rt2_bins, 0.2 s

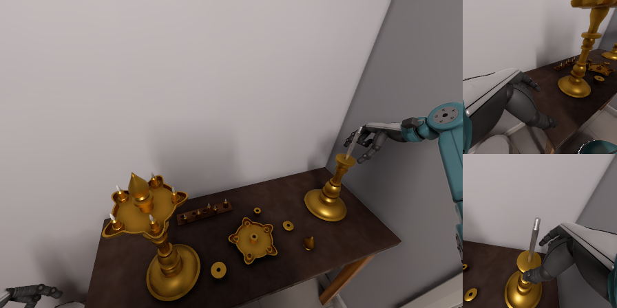R 497 -553 276, 14 47 -87, 96 -28 0, 46, tips 15 5 125, 15 88 125, 6 44 67. L 364 308 143, -15 -62 -77, -97 23 0, 48, tips 15 -4 125, 15 -90 126, 6 -44 74. Base. Head -18 38. Camera 145 -27 652, 75 -24 -62, -31 -95 0

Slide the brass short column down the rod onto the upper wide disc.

0 125 124 162 122 130 119 126 128 128 128 128 128 128 128 128 130 127 132 131 123 128 123 128 128 128 128 128 128 128 128 128 128 128 128 128 128 128
